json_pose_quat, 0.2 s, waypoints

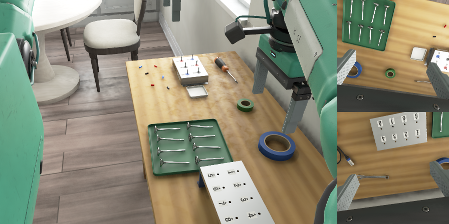R 576 46 372, 0 0 -100, 0 100 0, 110. L 474 460 416, 0 0 -100, 0 100 0, 110. Camera 302 -346 702, 16 77 -62, 98 -20 0
{"right": {"position": [0.576, 0.046, 0.372], "rotation": [0.001, 0.000, -1.000, 0.001], "gripper": 0.110}, "left": {"position": [0.474, 0.460, 0.416], "rotation": [0.001, 0.001, -1.000, 0.001], "gripper": 0.110}}

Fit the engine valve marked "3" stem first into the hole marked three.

{"right": {"rotation": [0.000, 0.000, -1.000, 0.000]}, "left": {"position": [0.471, 0.469, 0.405], "rotation": [-0.001, 0.014, -1.000, -0.007]}}
